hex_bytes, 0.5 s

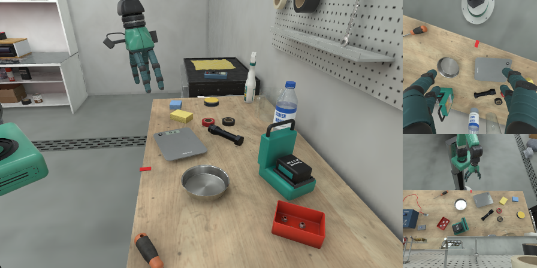R -156 223 710, 14 99 -5, -43 11 90, 122, tips 18 -69 147, 18 69 147, -18 69 147, -18 -69 147. Camera 539, 0 49 87, 100 -1 0

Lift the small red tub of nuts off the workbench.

520417B678C772AA9B057800815803800800800800800800800800800
